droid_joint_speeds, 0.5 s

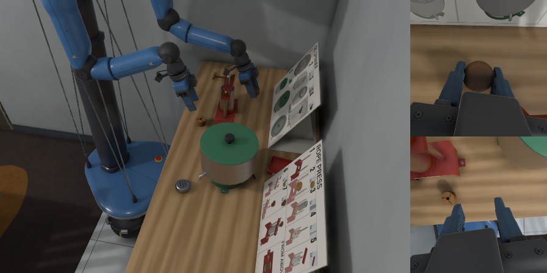R joints -24 -1 114 0 -92 -1, 470 -49 204, 31 14 -94, 41 -91 0, 48. L joints 9 8 77 -1 -59 1, 577 293 68, 41 7 -91, 17 -99 0, 42. Torso joints 830. Base. Camera 1048 -928 1083, -36 60 -71, 86 51 0

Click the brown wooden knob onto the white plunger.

[0.00, 0.00, 0.00, 0.00, 0.00, 0.00, 0.49, -0.17, -0.07, 0.85, 0.00, -0.80, 0.02, 0.66, 0.000, 0.000, 0.000, 0.000]
